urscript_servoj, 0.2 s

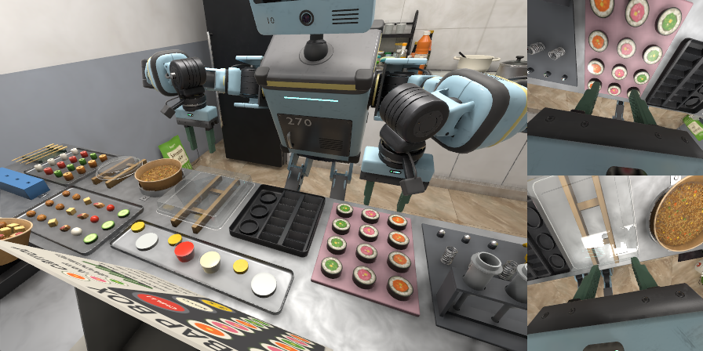R joints 140 61 -91 125 105 -96 66, 412 -261 953, 1 0 -100, 0 -100 0, 56. L joints 132 47 -90 102 -73 102 -124, 482 242 935, -19 0 -98, 0 -100 0, 53. Torso joints 331. Base. Camera 948 187 1273, -76 -36 -54, -40 92 -5
servoj([2.4368, 1.0564, -1.5925, 2.1867, 1.8289, -1.6765, 1.1447]) # right
rq_move(126) # right
servoj([2.3055, 0.8199, -1.5766, 1.7721, -1.2670, 1.7752, -2.1574]) # left
rq_move(132) # left
set_torso([0.331])
set_base([0.000, 0.000, 0.0000])

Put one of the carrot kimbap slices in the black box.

servoj([2.4314, 1.0567, -1.5960, 2.1868, 1.8241, -1.6726, 1.1434]) # right
servoj([2.2305, 0.8154, -1.6142, 1.6440, -1.3307, 1.7468, -2.2901]) # left
set_torso([0.333])
set_base([0.000, 0.000, 0.0001])
